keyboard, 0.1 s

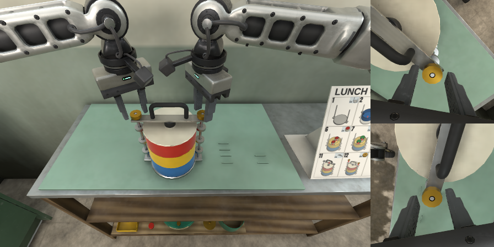R 46 279 314, 1 100 0, -46 0 89, 40. L -131 279 314, 0 100 0, -86 0 -51, 40. Base. Head 0 46. Camera 519, 0 72 69, 100 0 0

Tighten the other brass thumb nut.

R> d4 r17 s2 L> a4 r17 s2
